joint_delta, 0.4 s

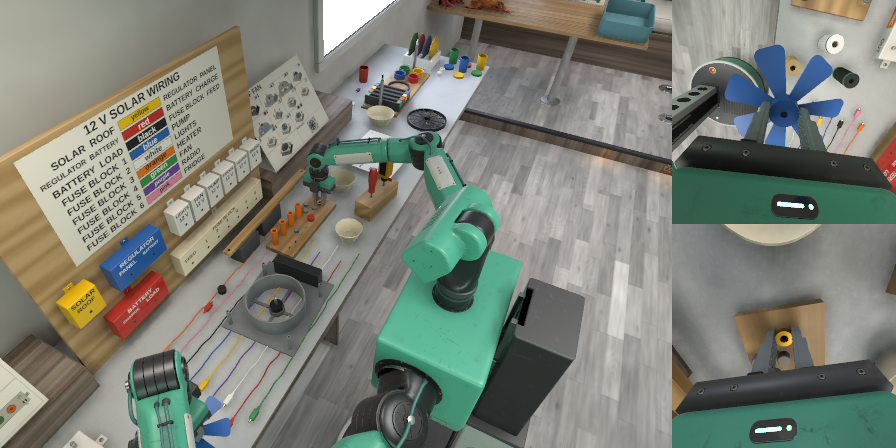R joints 92 58 -108 73 96 -74 104, 651 -514 31, 0 0 -100, -100 0 0, 20. L joints 119 81 -97 123 106 -106 -46, 415 410 272, -1 0 -100, 100 0 -1, 36. Torso joints 599. Base. Camera 14 584 1160, 33 -63 -70, -88 -47 1

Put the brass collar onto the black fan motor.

R574513507531509425505490 L502499501499502498500490 T498 B500500500
